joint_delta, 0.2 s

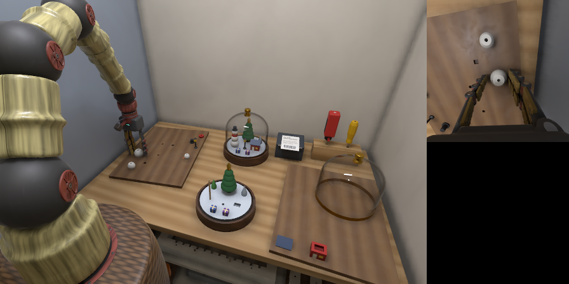R joints -21 33 35 75 0 37 25, 621 224 44, -1 0 -100, 8 100 0, 55. Torso joints 285. Base. Camera -164 -379 668, 81 24 -54, 27 -96 -3

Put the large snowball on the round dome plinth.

R500505502498500494500500 B500500500
